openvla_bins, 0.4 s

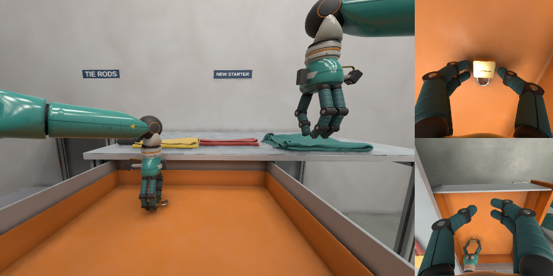R 245 -18 320, -1 99 14, 1 14 -99, 24, tips 0 -21 146, 12 20 147, -12 20 146. L -171 200 452, 1 99 15, -1 -15 99, 49, tips 0 34 145, 12 -32 146, -12 -33 147. Base. Head 0 9. Camera 291, 0 -99 -15

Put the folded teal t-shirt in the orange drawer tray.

128 128 128 128 128 128 49 128 128 128 128 128 128 128 128 128 128 116 126 128 128 128 100 128 128 128 128 128 128 128 128 128 128 128 128 128 128
